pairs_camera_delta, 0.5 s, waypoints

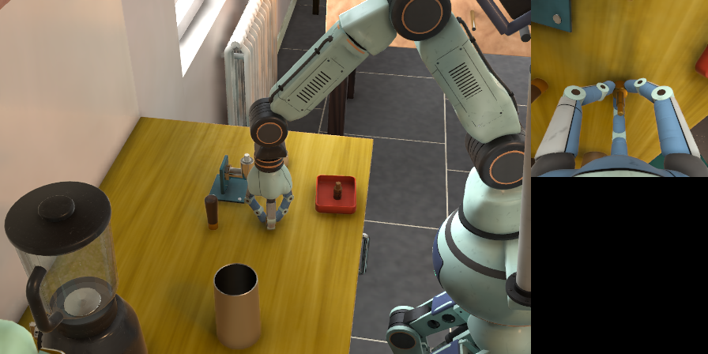R 11 91 1464, 2 78 63, 90 26 -36, 14, tips 0 -16 145, 15 8 146, -12 6 146. Base. Camera 1906, -1 -78 -63

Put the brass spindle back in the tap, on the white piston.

position x=-6 y=-64 z=-39 rotation rx=+0.5 ry=+4.3 rz=+3.3 grip=-14 thumb thumb_x=+0 thumb_y=+12 thumb_z=-6 index index_x=-20 index_y=-10 index_z=-12 middle middle_x=+18 middle_y=-9 middle_z=-11 | base forward=+0 left=+0 turn_left=+0.0
